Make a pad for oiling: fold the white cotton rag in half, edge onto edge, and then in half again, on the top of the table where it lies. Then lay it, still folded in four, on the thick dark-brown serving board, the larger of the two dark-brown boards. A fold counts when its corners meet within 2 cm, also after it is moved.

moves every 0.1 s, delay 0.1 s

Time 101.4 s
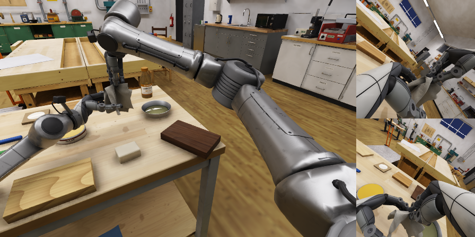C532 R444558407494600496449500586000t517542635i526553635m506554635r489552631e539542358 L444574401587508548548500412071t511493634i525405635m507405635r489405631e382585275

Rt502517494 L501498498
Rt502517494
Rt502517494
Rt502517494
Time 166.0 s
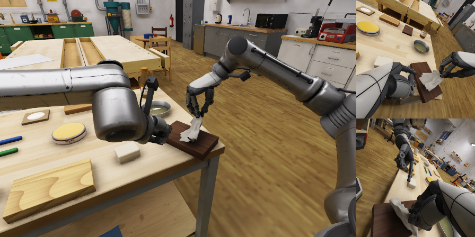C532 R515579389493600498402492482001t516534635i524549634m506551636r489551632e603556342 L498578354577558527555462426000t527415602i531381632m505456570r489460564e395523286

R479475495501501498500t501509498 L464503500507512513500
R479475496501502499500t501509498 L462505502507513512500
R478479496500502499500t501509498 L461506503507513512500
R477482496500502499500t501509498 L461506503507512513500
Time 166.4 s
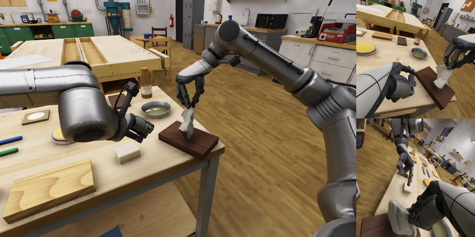C532 R507568388495600500401495484000t516534635i524549634m506551636r489551632e596552347 L482580354569570520546480413000t527415602i531381632m505456570r489460564e384523278

R476486498t501509498 L462505502507512513500
R477489499501502500500t501509498 L463505502507512512500
R479493500t501509498 L470504502506510510500
R483494499500502500500t501509498 L479503501504507507500e492500491
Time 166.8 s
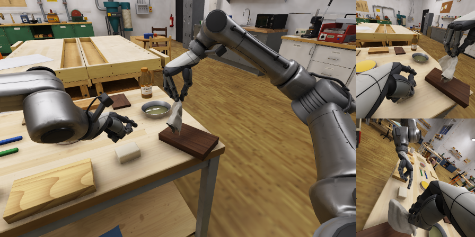C532 R498564388496600500401496486000t516534635i524549634m506551636r489551632e589551350 L467583356559579516533495406000t527415602i531381632m505456570r489460564e378523272

R491497499t501509498 L489501500
Rt501509498 L497500499501501501500
Rt501509498
Rt501509498
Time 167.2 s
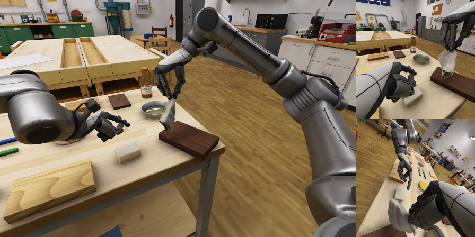C532 R494562388497600499401497488000t516534635i524549634m506551636r489551632e586551352 L461584356555582516527500404000t527415602i531381632m505456570r489460564e376523269

Rt501509498 L500499498
Rt501509498
Rt501509498
Rt501509498
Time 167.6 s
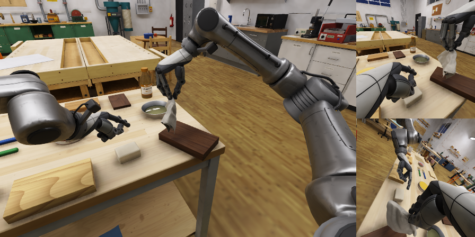C532 R494562388496600500401496488000t516534635i524549634m506551636r489551632e586551352 L461584356555582516527500404000t527415602i531381632m505456570r489460564e376523269

Rt501509498
Rt501509498
Rt501509498
Rt501509498
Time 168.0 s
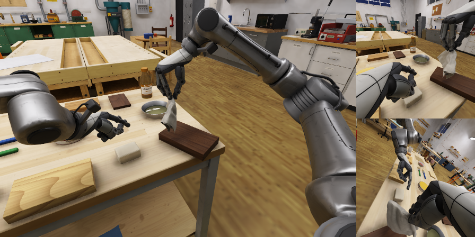C532 R494562388496600500401496488000t516534635i524549634m506551636r489551632e586551352 L461584356555582516527500404000t527415602i531381632m505456570r489460564e376523269

Rt501509498
Rt501509498
Rt501509498
Rt501509498
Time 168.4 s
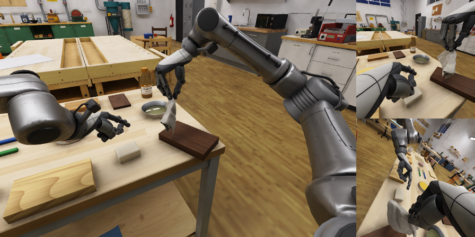C532 R494562388496600500401496488000t516534635i524549634m506551636r489551632e586551352 L462584356555582516527500404000t527415602i531381632m505456570r489460564e376523269

Rt501509498
hold
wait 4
R499500501500500502500
R499502504500500505500e501505500
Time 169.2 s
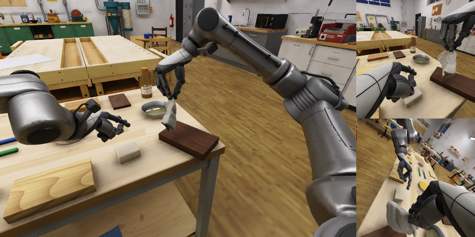C532 R494562388496600500401496488000t516534635i524549634m506551636r489551632e586551352 L462584356555582516527500404000t527415602i531381632m505456570r489460564e376523269

R499504506499500507500e502506500
R499505508499499508500
R499505509499499508500
R498505508499500508500
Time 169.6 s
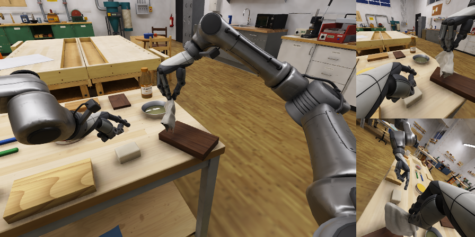C532 R493565392486599498402486487000t516534635i524549634m506551636r489551632e588555351 L461584356555582516527500404000t527415602i531381632m505456570r489460564e376523269

R499504507499500507500
R499503505500500506500
hold
R500500499500500501500
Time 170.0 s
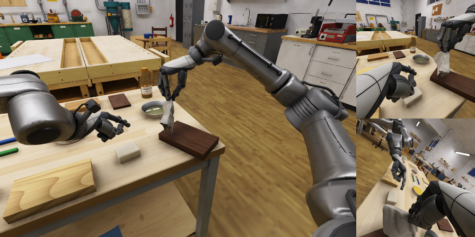C532 R492566395477597497404477487000t516534635i524550634m506551636r489551632e588558350 L461584356555582516527500404000t527415602i531381632m505456570r489460564e376523269

hold
hold
hold
hold
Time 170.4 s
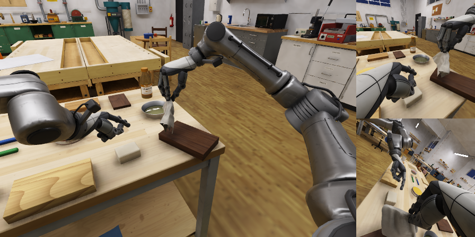C532 R492567395476597497404476487000t516534635i524550634m506551636r489551632e589558350 L461584356555582516527500404000t527415602i531381632m505456570r489460564e376523269

hold
hold
hold
hold
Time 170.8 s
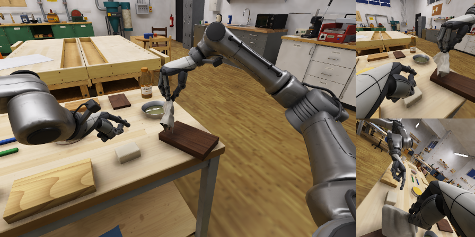C532 R492567395476597497404476487000t516534635i524550634m506551636r489551632e589558350 L461584356555582516527500404000t527415602i531381632m505456570r489460564e376523269

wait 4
R497499498
R495499497500500501500
R494500496
R496502495500500502500
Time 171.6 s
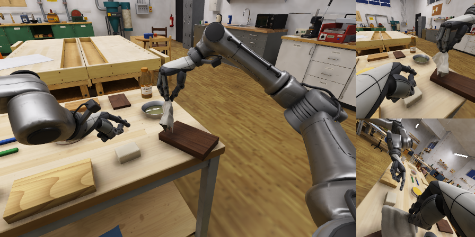C532 R491567394475597497404475487000t516534635i524550634m506551636r489551632e588559351 L462584356555582516527500404000t527415602i531381632m505456570r489460564e376523269

R501503494
R507503494500500502500
R510503494500500502500
R512503494500499502500
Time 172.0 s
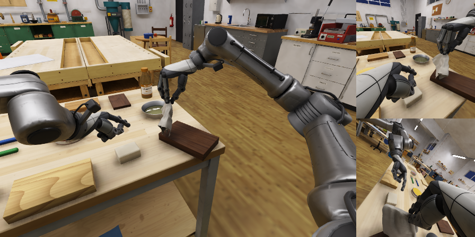C532 R493569392472596497405472487000t516534635i524550634m506551636r489551632e592560349 L462584356555582516527500404000t527415602i531381632m505456570r489460564e375523269

R513503495499500503500
R514503495499500503500
R516505496499500503500
R519507498499501503500
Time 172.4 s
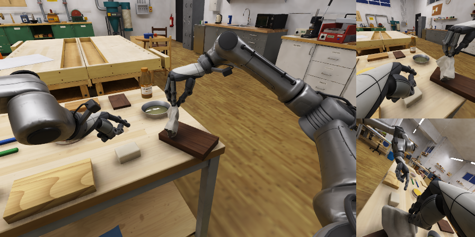C532 R499571391468595496406468487000t516534635i524550634m506551636r489551632e599563345 L461584356555582516527500404000t527415602i531381632m505456570r489460564e375523269

R521509499500501503500
R521511499500501503500
R521513499499501503500
R520515499499501503500e515506488
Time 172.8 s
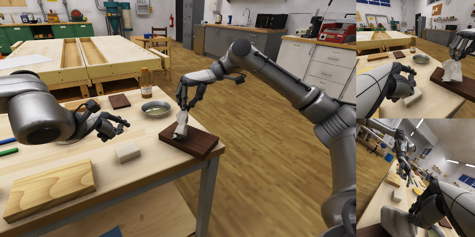C532 R507575391464593496408463489000t516534635i524550634m506551636r489551632e605564341 L461584356555582516527500404000t527415602i531381632m505456570r489460564e375523269

R520516499500501503500m500498498e515504488
R519517499500501503500
R518519499499501503500
R517520499499501502500t501509498
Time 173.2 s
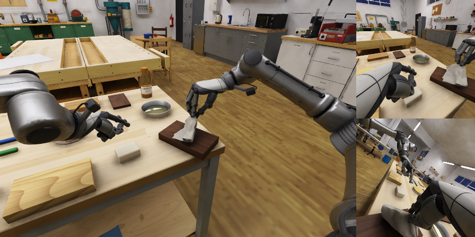C532 R515582391459591496409459491000t516534635i524550634m506552635r489551632e612566335 L461584356555582516527500404000t527415602i531381632m505456570r489460564e375523269

R517520499500501502500t501509498
R515518499
R514517499t501508498
R512517499500500500500t501508498
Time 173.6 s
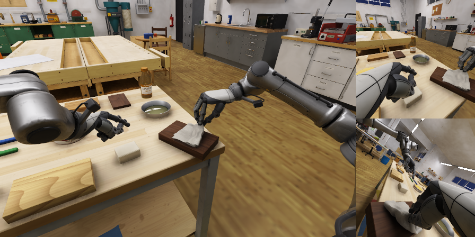C532 R523592392456590496410456492000t516535635i524550634m506552635r489551632e617571329 L461584356555582516527500404000t527415602i531381632m505456570r489460564e375523269

R510515499t501508498
R508512499
R506508498
R504505498
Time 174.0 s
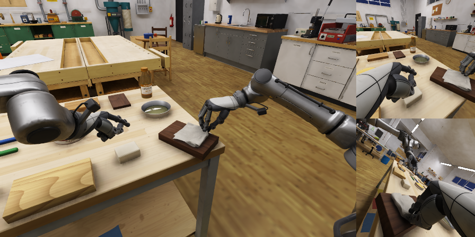C532 R526597392456590496411456492000t516535635i524550634m506552635r489551632e619573327 L461584356555582516527500404000t527415602i531381632m505456570r489460564e375523269

hold
R500500499
hold
hold
R500498499t501508498r500501500 L504499500500498500500
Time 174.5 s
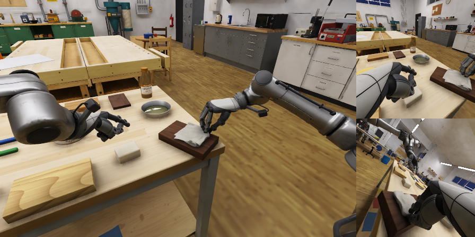C532 R527599392456590496411456492000t516535635i524550634m506552635r489551632e619574327 L461584356555582516527500404000t527415602i531381632m505456570r489460564e375523269

R501498499t500504498i501504501m501504500r500507500 L510499501499495499500
R502497499t499497499i501516503m501514501r500514500 L519499503498491498500
Rt499492499i502524501m500521500r500518500 L527500505498488498500
R501497498t498490500i500523501r500519500 L532500506498486498500
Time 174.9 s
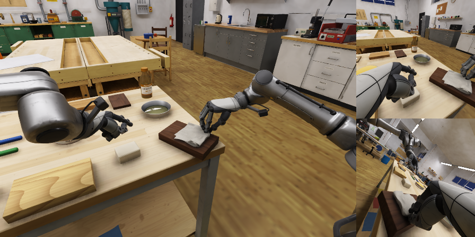C532 R528598392456590496410456492008t516534634i525556636m507560636r489560632e619574327 L467584358555581519536498407000t527415602i531381632m505456570r489460564e382521276

Rt499493500i500516499m500511499 L534500507497485498500
R501497499i499506499m500505500 L534499507497484498500
R501496499 L534500507497484498500
R501492499 L534500507498485497500
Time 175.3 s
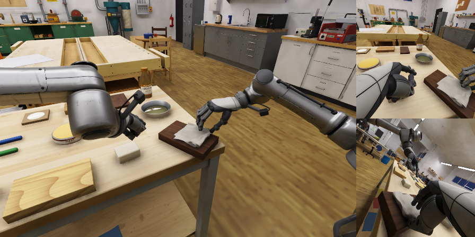C532 R528598392456590496410456492034t514526634i525576636m507575635r489576632e619573326 L480584362553580527554493416000t527415602i531381632m505456570r489460564e394520284

R501488498500501500500 L534500507498485497500
R500482499500503497500e502485501 L534500507497485498500e548497521
R498479499499506494500 L533501507497485498500
R494481499499509491500 L530503507498485498500
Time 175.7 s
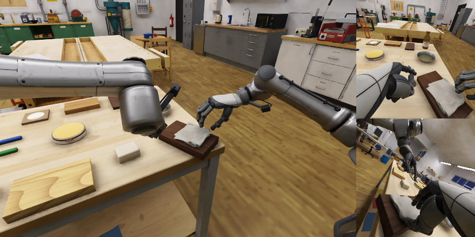C532 R529593392458591497410458494034t514525634i524575636m506576635r489576632e620570326 L495585365549580535571486431000t527415602i531381632m505456570r489460564e413519294

R490485499499512489500 L526507507498487498500
R488487500499513488500 L521511508498489498500
R488488500499513488500 L516513508499491498500
R488488501499513488500 L513514507499492498500
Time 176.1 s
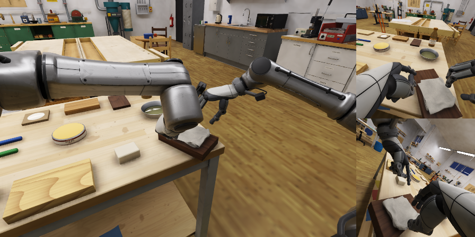C532 R526588392472596500404473510034t514525634i524575636m506576635r489576632e620559327 L506588370544580541583482447000t527415602i531381632m505456570r489460564e430522300

R488488500499513488500 L512513506499493498500
R489489500500511489500 L509511504500494499500
R492490500500509491500 L506508503500496500500
R495494499500506495500 L503503501
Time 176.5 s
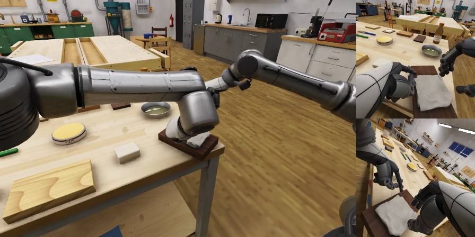C532 R521583393492600502405492529034t514525634i524575636m506576635r489576632e615552332 L511595373541580544588479457000t527415602i531381632m505456570r489460564e440527302

R498497499 L501500499
hold
hold
L499502499
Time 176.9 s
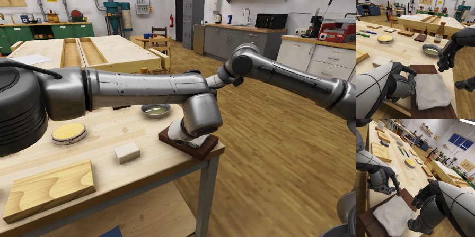C532 R521582394495600502406495533034t514525634i524575636m506576635r489576632e614552333 L512596374540580545588479458000t527415602i531381632m505456570r489460564e441528302

L499507499
L498510499
L498509499
L499507499
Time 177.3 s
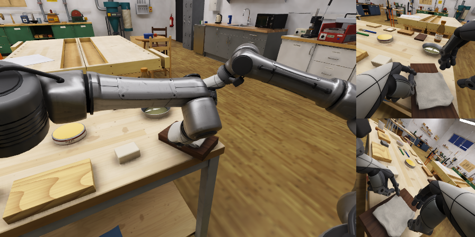C532 R521582394495600502406494533034t514525634i524575636m506576635r489576632e614552333 L512599374541580545588479457000t527415602i531381632m505456570r489460564e441530303

L499505499
L499503499
L500502499
hold
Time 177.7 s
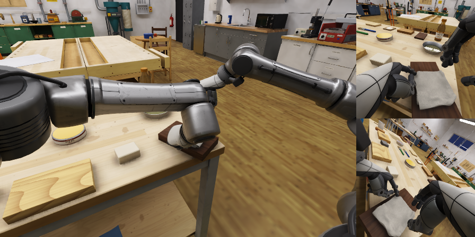C532 R521582394495600502406494533034t514525634i524575636m506576635r489576632e614552333 L511601374540580545588479457000t527415602i531381632m505456570r489460564e441531303

Li500498499
Li499500499
L499500499
hold
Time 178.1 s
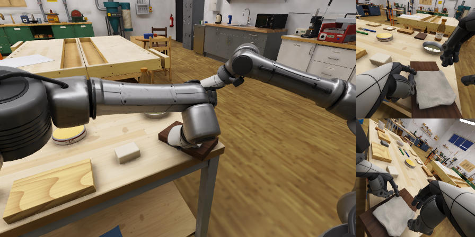C532 R521582394495600502406494533034t514525634i524575636m506576635r489576632e614552333 L512601374540580545588480457000t527415602i532380631m505456570r489460564e441531303

Li498501500
L499499500
Li498502501
L499499501i498502501
L498500502
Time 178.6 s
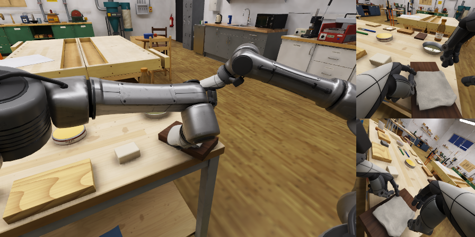C532 R521582394495600502406494533034t514525634i524575636m506576635r489576632e614552333 L511601374540580545588480457000t527415602i531382631m505456570r489460564e441531303

L498500502
L498500502
L498500502
L498500502
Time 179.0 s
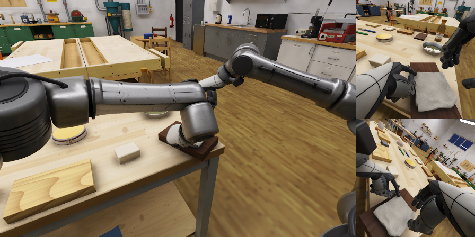C532 R521582394495600502406494533034t514525634i524575636m506576635r489576632e614552333 L511601376540580545588480458000t527415602i530383631m505456570r489460564e441531304

Li500499500
L499500501
L499500501
Li500498500
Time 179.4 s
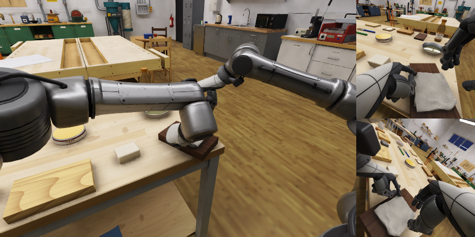C532 R521582394495600502406494533034t514525634i524575636m506576635r489576632e614552333 L510601377540580545588480458000t527415602i531383631m505456570r489460564e441532304

L499499500i500497500
L499497500
L499495499i499498499
L498492498
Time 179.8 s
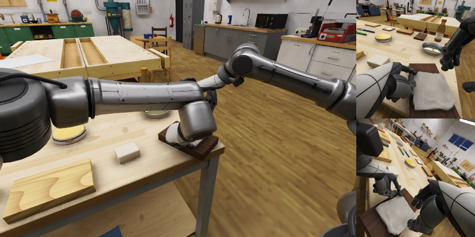C532 R521582394495600502406494533034t514525634i524575636m506576635r489576632e614552333 L510601377540580545588479457000t527415602i531380631m505456570r489460564e441532303

L496489497i500500499
L492486495i500501500
L489484494
L490486495
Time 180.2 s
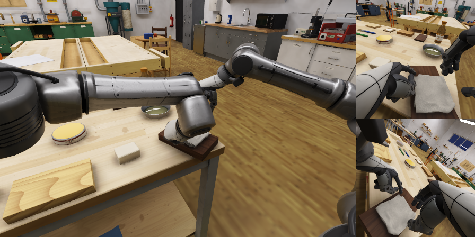C532 R521582393495600502406494533034t514525634i524575636m506576635r489576632e614552333 L508596376540580545588479457000t527415602i531381631m505456570r489460564e437528302

L493489496
hold
L499497498
hold
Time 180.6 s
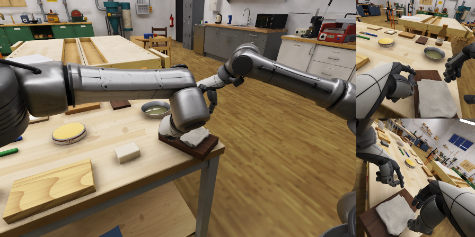C532 R521582394495600502406494533034t514525634i524575636m506576635r489576632e614552333 L505593375541580545588479457000t527415602i531381631m505456570r489460564e435526302

L499499499
hold
hold
hold
L499499498
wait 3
Rt500503500i501505500m500501500
Rt503516500i502520501m500513503r500506501
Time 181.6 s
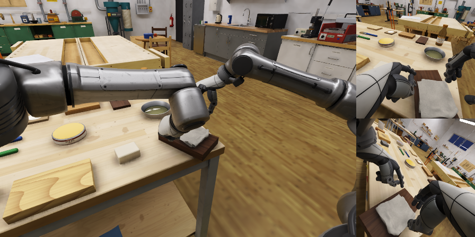C532 R521582394495600502406494533034t514525634i524575636m506576635r489576632e614552333 L505593375541580545588479457000t527415602i531381631m505456570r489460564e435526301

Rt508544492i503550492m500546502r499519502
Rt513566475i503568473m499569490r496551494
Rt513561470i502554472m498567477r493566480
Rt509538475i501527481r494555474
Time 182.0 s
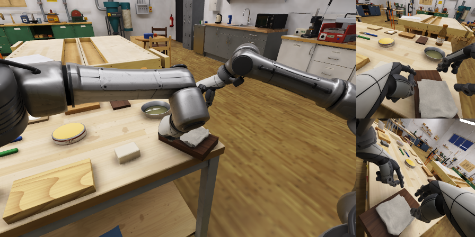C532 R521582394495600502406494533041t524577622i528636622m506633634r486612632e614552333 L505593375541580545588479457000t527415602i531381631m505456570r489460564e435526301

Rt503514488i500509491m499517487r496529480
Ri500501498m500503497
Rt499495504i501493506m500479513r500492507
Rt499493501i502480517m500418516r503441523
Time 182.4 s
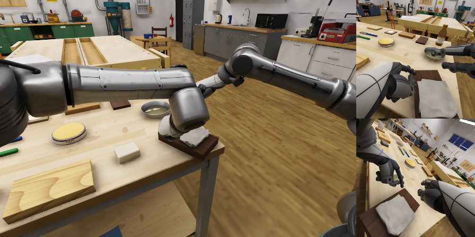C532 R521582394495600502406494533038t530601605i528651608m505659617r481654608e614552333 L505593375541580545588479457000t527415602i531381631m505456570r489460564e435526301

Rt498488498i503474519m501389476r507395497
Rt499490495m501413439r507402451
Rt498489500i501489506m501464439r506446436
Rt499494500i500492504
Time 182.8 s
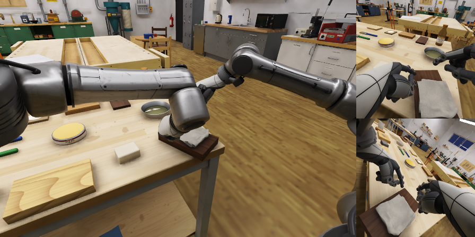C532 R521582394495600502406494533000t528590602i532625628m506543586r489542591e614552333 L505593375541580545588479457000t527415602i531381631m505456570r489460564e435526301

Rt500497500
Rr500501494
Rt500500499m500500497 L500498497501500498500
L501497492502501495500
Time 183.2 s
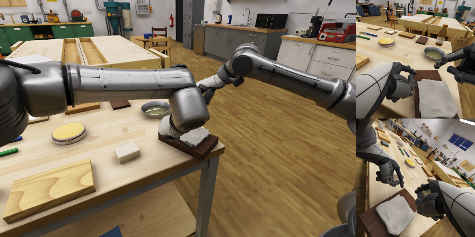C532 R521582394495600502406494533000t527586602i531619631m506544572r489539566e614552333 L505593375541580545588479457000t527415602i531381631m505456570r489460564e435526301

L502496486503502492500
L503495480505503489500
R498501498500498500500 L504495477506504486500
R496506497500496499500 L505496476505505485500
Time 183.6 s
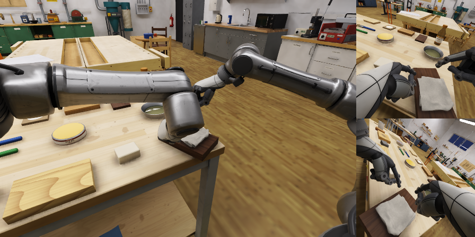C532 R521582394495600502406494533000t527586602i531619631m505544570r489540563e614552333 L507591369553570548583470453000t527415602i531381631m505456570r489460564e425526300

R494512496499493497500 L506498479505505486500
R492517495499489496500 L507501481506505486500
R490520494500487496500 L508505484506505485500
R490521494500487497500 L509508486505504485500
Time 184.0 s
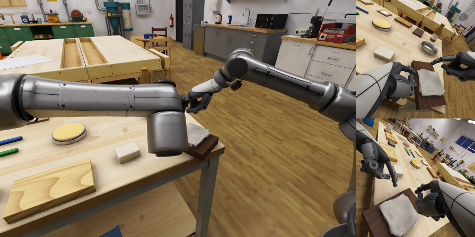C532 R518588392499600500402499520000t527586602i531619631m505544570r489540563e610557337 L511590361569553549571458444000t527415602i531381631m505456570r489460564e415531299

R491518494499489497500 L508509489505504487500
R493514495499491497500 L507508492504503490500
R495508496500494498500 L505505494503502493500
hold
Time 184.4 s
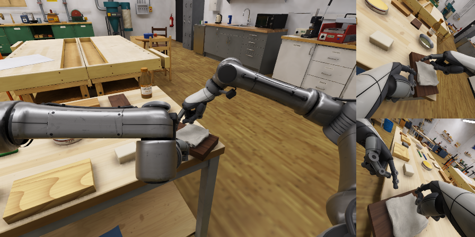C532 R515596390503600500400503505000t527586602i531619631m505544570r489540563e606561339 L515593357580537548560450438000t527415602i531381631m505456570r489460564e411541299

hold
hold
hold
R499500503 L496497502498499505500
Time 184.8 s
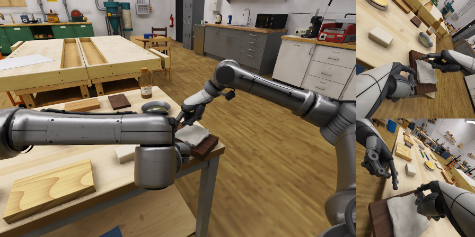C532 R515596390503600500400503504000t527586602i531619631m505544570r489540563e606561340 L515594356581535548559449437000t527415602i531381631m505456570r489460564e411541299

R499501507 L493494506496497510500
R499502511 L492492509495496513500
R499502513 L492493512494495515500
R499501512 L493495515494495516500
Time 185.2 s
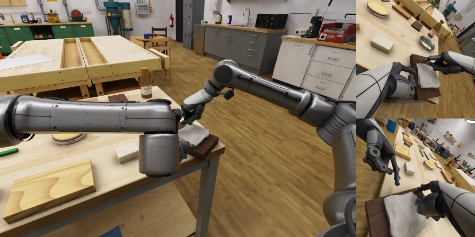C532 R515597393503600500400503504000t527586602i531619631m505544570r489540563e604562341 L512592359574547548567454442000t527415602i531381631m505456570r489460564e414534299

R499501508 L495497517494495516500
R499500504 L497501518494496514500
L499505518495496513500
L500506518496496512500
